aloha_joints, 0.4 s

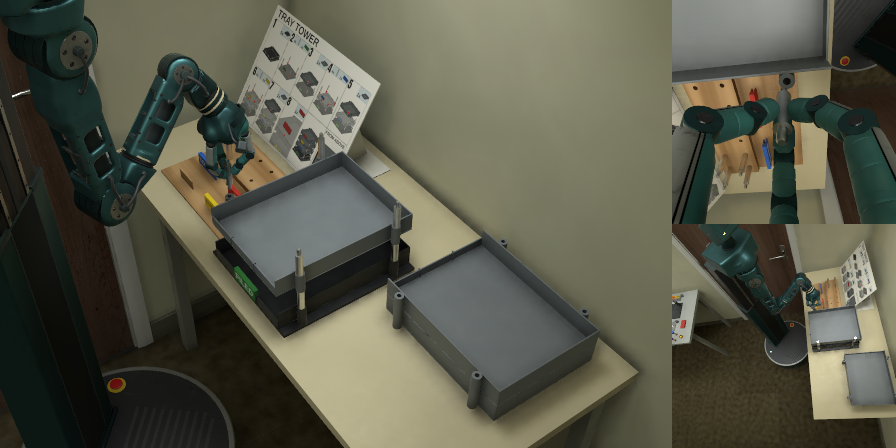R joints -58 -2 136 -32 -105 -143, 277 208 222, 0 1 -100, -100 -8 0, 9, tips 0 -13 151, 10 6 152, -12 7 152. Torso joints 783. Base. Camera 634 -1141 1363, -7 73 -68, 99 10 0
[-1.006, -0.029, 2.372, -0.555, -1.828, -2.495, 0.06, 0.000, -0.013, 0.151, 0.010, 0.006, 0.152, -0.012, 0.007, 0.152, 0.783, 0.000, 0.000, 0.000]

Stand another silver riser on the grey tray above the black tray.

[-1.000, -0.032, 2.373, -0.562, -1.831, -2.501, 0.00, 0.000, -0.002, 0.145, -0.006, -0.003, 0.142, 0.004, -0.002, 0.142, 0.783, 0.000, 0.000, 0.000]
